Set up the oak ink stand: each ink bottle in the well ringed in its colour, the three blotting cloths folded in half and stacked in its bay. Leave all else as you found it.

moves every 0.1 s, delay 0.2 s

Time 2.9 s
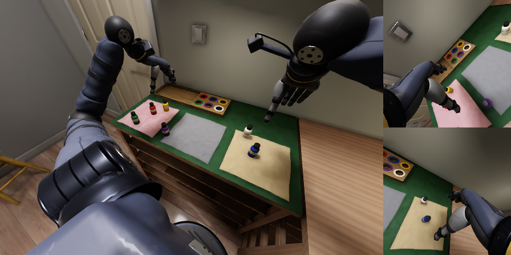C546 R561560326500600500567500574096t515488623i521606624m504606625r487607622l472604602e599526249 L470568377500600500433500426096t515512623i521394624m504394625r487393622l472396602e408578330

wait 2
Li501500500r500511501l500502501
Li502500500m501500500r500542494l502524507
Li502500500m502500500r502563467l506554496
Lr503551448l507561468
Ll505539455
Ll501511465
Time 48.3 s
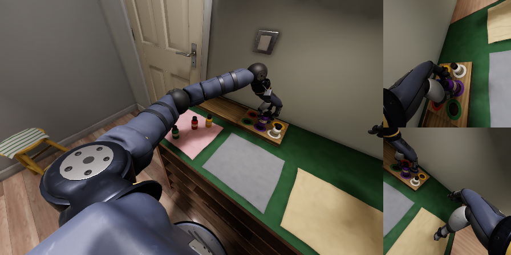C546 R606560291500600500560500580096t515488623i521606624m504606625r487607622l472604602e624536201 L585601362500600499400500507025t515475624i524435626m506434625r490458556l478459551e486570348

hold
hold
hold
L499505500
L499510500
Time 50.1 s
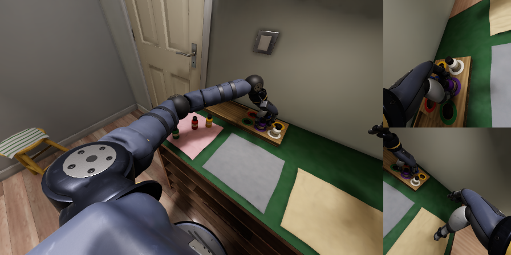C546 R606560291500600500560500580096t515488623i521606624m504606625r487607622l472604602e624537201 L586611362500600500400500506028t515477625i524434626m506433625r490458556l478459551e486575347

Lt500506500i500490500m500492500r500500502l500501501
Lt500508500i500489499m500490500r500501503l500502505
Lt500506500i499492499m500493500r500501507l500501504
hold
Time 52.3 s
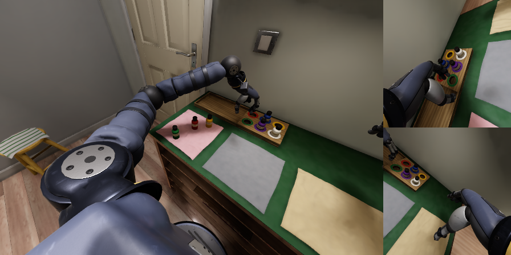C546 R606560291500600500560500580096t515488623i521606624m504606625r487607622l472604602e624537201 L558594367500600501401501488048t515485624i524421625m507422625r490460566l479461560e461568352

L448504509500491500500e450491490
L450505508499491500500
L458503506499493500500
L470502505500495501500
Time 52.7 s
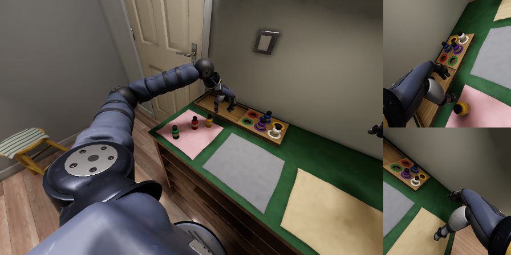C546 R606560291500600500560500580096t515488623i521606624m504606625r487607622l472604602e624537201 L535596371500600500403501474048t515485624i524421625m507422625r490460566l479461560e438567349

L483501503500497501500
L494501501
hold
L501500500500500500500
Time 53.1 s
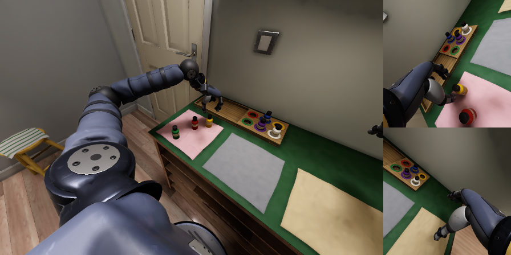C546 R606560291500600500560500580096t515488623i521606624m504606625r487607622l472604602e624537201 L523597373500600500405500467048t515485624i524421625m507422625r490460566l479461560e425565345

hold
hold
L499509498
L498519497
L498526498
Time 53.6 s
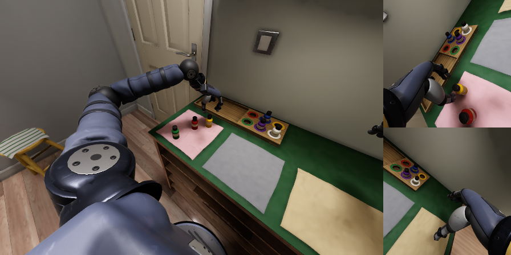C546 R606560291500600500560500580096t515488623i521606624m504606625r487607622l472604602e624537201 L523597373500600500405500468048t515485624i524421625m507422625r490460566l479461560e425565345

L498529499
L499526500
L500520500
L500510500
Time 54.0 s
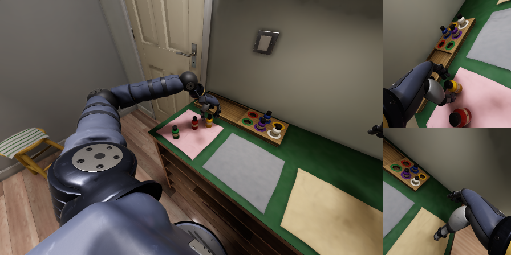C546 R606560291500600500560500580096t515488623i521606624m504606625r487607622l472604602e624537201 L522609372500600500405500468048t515485624i524421625m507422625r490460566l479461560e423567343

L500503500
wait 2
Lt500496500i500504500m500505500
Lt500495500i500505500
Lt500495500i500505500m500505500
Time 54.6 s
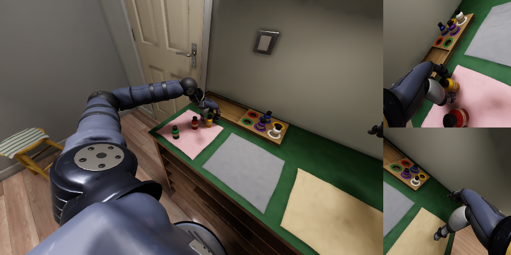C546 R606560291500600500560500580096t515488623i521606624m504606625r487607622l472604602e624537201 L522613372500600500405500468048t515485624i524421625m507422625r490460566l479461560e423568343

Lt500495500i500505500m500505500
Lt500496500i500505500m500505500
Lt500496500i500505500m500505500
Lt500495500i500505500m500505500
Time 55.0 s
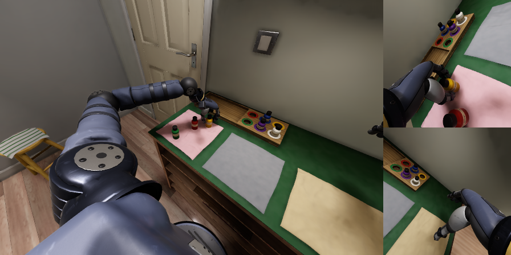C546 R606560291500600500560500580096t515488623i521606624m504606625r487607622l472604602e624537201 L522613372500600500405500468037t515479625i524427625m507428625r490460566l479461560e423568343

Lt500495500i500505500m500505500
Lt500495499i500502500m500502499
Lt501484496i499506498m499507497r500499498l500500498
Lt503474492i498511497m499511495r500500497
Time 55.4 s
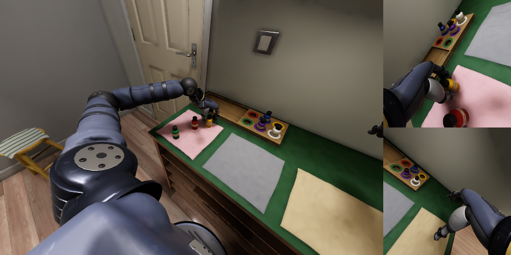C546 R606560291500600500560500580096t515488623i521606624m504606625r487607622l472604602e624537201 L522613372500600500405500468029t515476625i524432626m507433626r490460566l479461560e423568343

Lt503472490i498514495m499513494l501500497
L500498500t503472490i498515495m500515494r500500497
L500489500r500500497l501499497
L500477500r500500497
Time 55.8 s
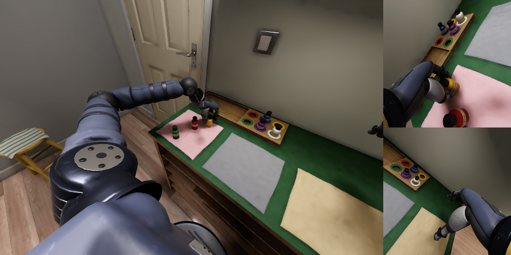C546 R606560291500600500560500580096t515488623i521606624m504606625r487607622l472604602e624537201 L522613372500600500405500468026t515473624i523432625m506433625r490460564l479461558e423568343

L501463500r500500497l500500498
L503454499500499500500r500500497l500500498
L515455498500498500500
L529462498500497500500r500499498l500499498e532493515
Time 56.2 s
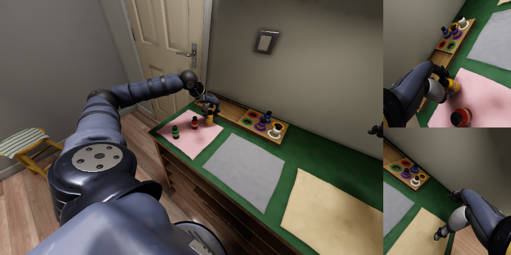C546 R606560291500600500560500580096t515488623i521606624m504606625r487607622l472604602e624537201 L523604372500600500405500468025t515473624i523432625m506434625r490460560l479460555e423566344

L542476498500495500500e544496517
L549488497500493500500
L552496496500493500500t502473491r499499499l500499499
L553498496500494500500
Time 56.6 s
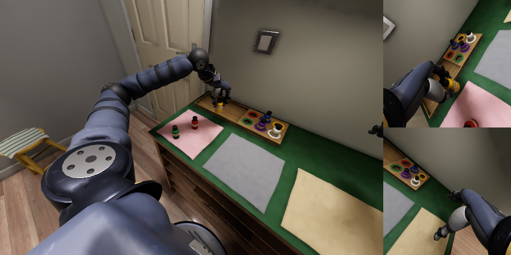C546 R606560291500600500560500580096t515488623i521606624m504606625r487607622l472604602e624536201 L534587371500600500407500463025t515473624i523432625m506434625r490459558l479460552e436563349

L553499496500494500500
L553500496501493500500m499514495r500499499l500499499
L553500496501493500500
L553499496501493500500
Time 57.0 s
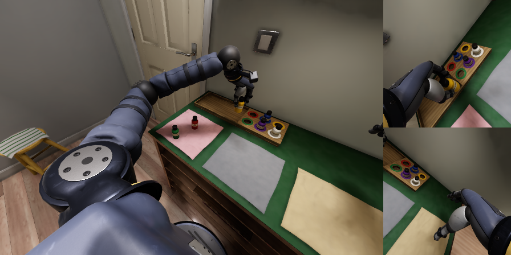C546 R606560291500600500560500580096t515488623i521606624m504606625r487607622l472604602e624536201 L557586369500600499411499454025t515473624i523433625m506434625r490459557l478459551e460564353

L553499496501493499500
L552499496501493499500
L552500497500493500500e550487481
L552502497500494499500
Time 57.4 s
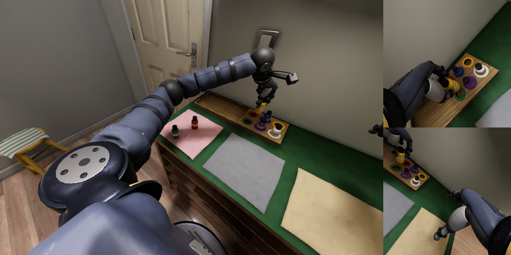C546 R606560291500600500560500580096t515488623i521606624m504606625r487607622l472604602e624536201 L581585368499600500417499444025t515473624i523433625m505434625r490458556l478458551e484562350

L548508497501494499500t501473490r500499500
L541517497501495500500
L527527499501496499500
L514533500
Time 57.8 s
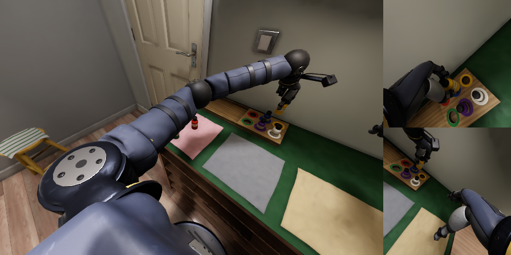C546 R606560291500600500560500580096t515488623i521606624m504606625r487607622l472604602e624536201 L603587366499600499423499436025t515473624i523433625m505434625r490458556l478458551e506557340

L505531502
L501523501
L500513500500500500500
hold
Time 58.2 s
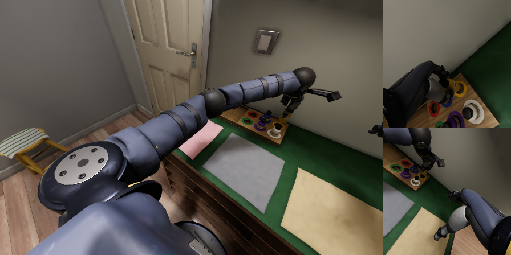C546 R606560291500600500560500580096t515488623i521606624m504606625r487607622l472604602e624536201 L611599365500600500425500434025t515473624i523433625m505434625r490457556l478458551e514562333

hold
hold
hold
L499505501
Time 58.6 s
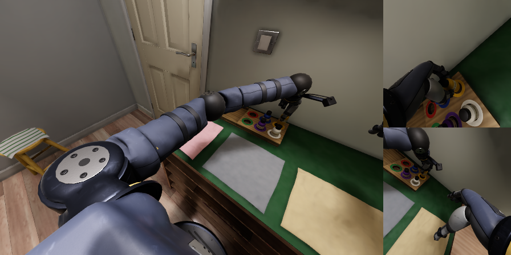C546 R606560291500600500560500580096t515488623i521606624m504606625r487607622l472604602e624536201 L612603365500600500425500434025t515473624i523433625m505434625r490457556l478458551e514564333

L499510501
L499512501
L500512500
L500512500
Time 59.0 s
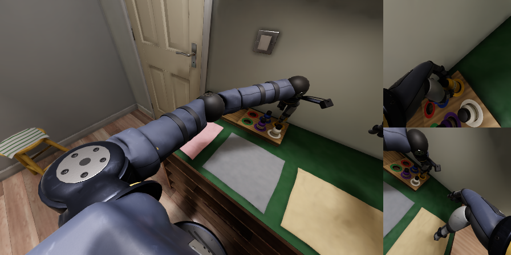C546 R606560291500600500560500580096t515488623i521606624m504606625r487607622l472604602e624536201 L611606366500600500425500434025t515473624i523433625m505434625r490457556l478458551e514565333

L500511499
L500506500
hold
hold
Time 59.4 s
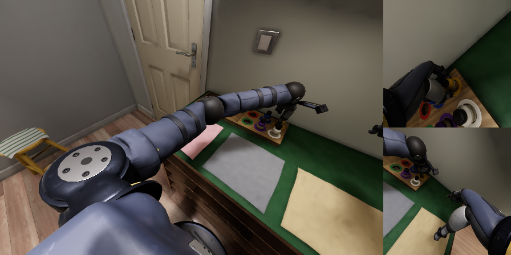C546 R606560291500600500560500580096t515488623i521606624m504606625r487607622l472604602e624536201 L611611366500600500425500434025t515473624i523433625m505434625r490457556l478458551e514568333

hold
Lt500486496i499508498m500507497
Lt500499500i500501500m500501500
Lt500501500i500498500m500499500
Lt500502500i500497500m500497500
Lt500503500i500496500m500496500
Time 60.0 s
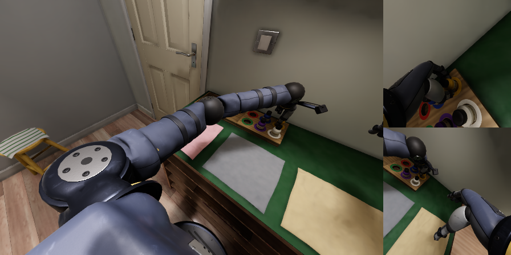C546 R606560291500600500560500580096t515488623i521606624m504606625r487607622l472604602e624536201 L611611366500600500425500434027t514475624i523432625m505434625r490457556l478458551e514568333

Lt500508500i500492500m500492500r500501502l500501501
Lt501509500i500491500m500491500r500500504l501503503
Lt501506500i500495500m501493500r500501504l500501504
Lr500502506l501502504
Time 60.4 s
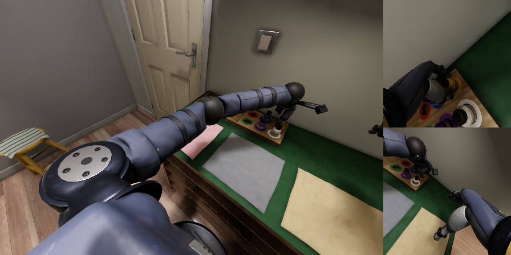C546 R606560291500600500560500580096t515488623i521606624m504606625r487607622l472604602e624536201 L611611366500600500425500434036t514479624i523427625m505428626r490457556l478458551e514568333

Lr500502505l501501506
Lr500501504
Ll500500503
Lr500500502
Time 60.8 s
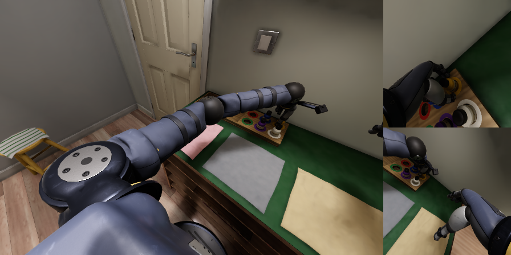C546 R606560291500600500560500580096t515488623i521606624m504606625r487607622l472604602e624536201 L611611366500600500425500434048t515485624i523422625m506422626r490459563l479461556e514568333

hold
hold
L499490500
L499478500
L497464500e497479505
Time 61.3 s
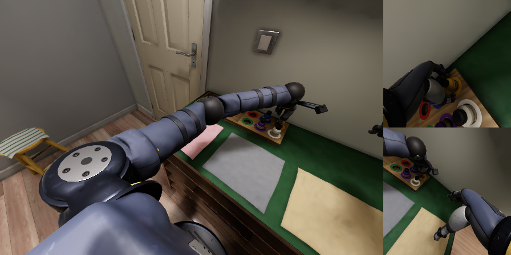C546 R606560291500600500560500580096t515488623i521606624m504606625r487607622l472604602e624536201 L611610366500600500425500434048t515485624i523422625m506422626r490460566l479461559e514568333

L491458499
L476467500500501500500
L460482501
L450494502499501500500
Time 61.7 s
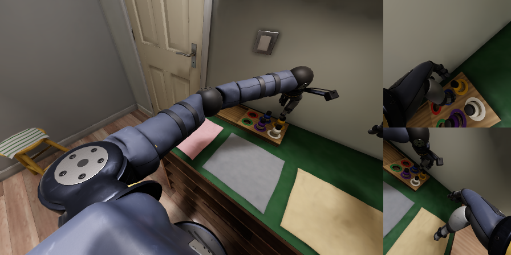C546 R606560291500600500560500580096t515488623i521606624m504606625r487607622l472604602e624537201 L608595366500600500425500434048t515485624i523422625m506422626r490460566l479461559e512561336

L447501502499502500500
L447503501
L447503500500502501500
L447504501500503501500
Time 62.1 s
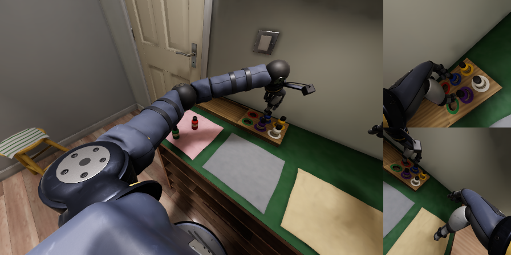C546 R606560291500600500560500580096t515488623i521606624m504606625r487607622l472604602e624537201 L587593366501600500424501436048t515485624i523422625m506422626r490460566l479461559e492564347

L447503502e447503508
L447504501499502501500e447499505
L448503501499502501500
L448503501499502500500
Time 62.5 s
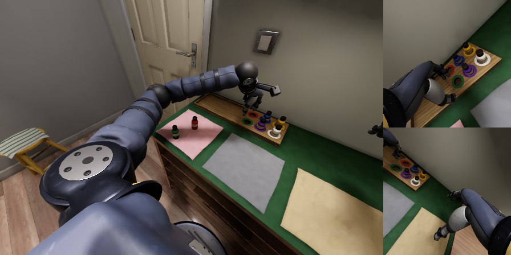C546 R606560291500600500560500580096t515488623i521606624m504606625r487607622l472604602e624536201 L564594367500600501422501438048t515485624i523422625m506422626r490460566l479461559e469567352

L448503501499502500500
L447503501499502501500
L448502501500502500500
L448502501500502500500
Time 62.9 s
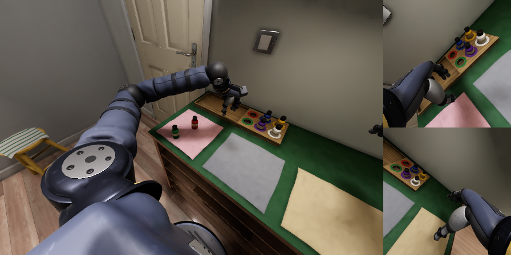C546 R606560291500600500560500580096t515488623i521606624m504606625r487607622l472604602e624536201 L541595368500600500420500440048t515485624i523422625m506422626r490460566l479461559e445566351

L449502501
L451502501499502501500
L454502501
L465502501500501500500
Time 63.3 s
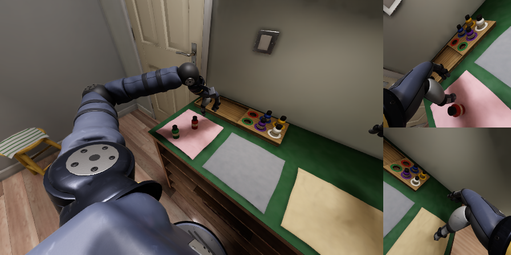C546 R606560291500600500560500580096t515488623i521606624m504606625r487607622l472604602e624536201 L518596368500600501418500442048t515485624i523422625m506422626r490460566l479461559e422563343

L477501501500501500500
L489501500
hold
L500500500
